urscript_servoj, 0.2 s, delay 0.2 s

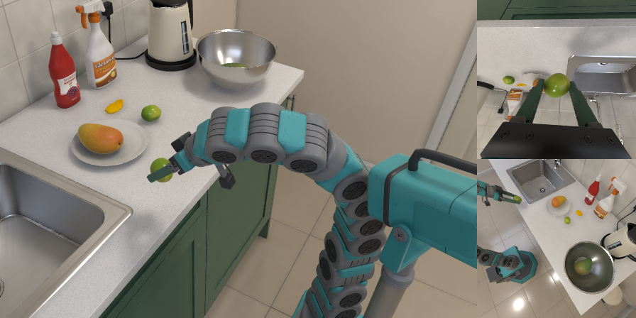R joints -43 0 -2 11 -29 34 36, 463 180 1039, 69 -8 -72, 11 99 0, 50. Torso joints 206. Camera 8 782 1707, 32 -69 -64, -88 -46 6
servoj([-0.7491, 0.0077, -0.0293, 0.1978, -0.5104, 0.5870, 0.6330])
rq_move(95)
set_torso([0.206])

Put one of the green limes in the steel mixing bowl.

servoj([-0.7435, 0.0066, -0.0272, 0.1972, -0.5124, 0.5867, 0.6347])
rq_move(100)
set_torso([0.205])
